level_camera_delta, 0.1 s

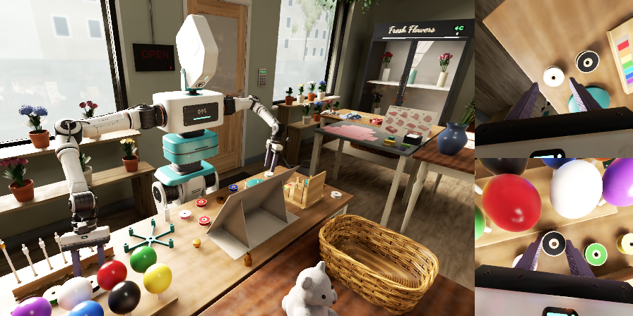R -443 696 605, 14 92 -37, -94 0 -34, 53. L 225 672 1481, -14 99 -5, 33 0 -94, 72. Base. Camera 733, 1 38 92, 100 -3 0

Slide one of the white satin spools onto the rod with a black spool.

R531483533500492500494 L500500500 B500500500
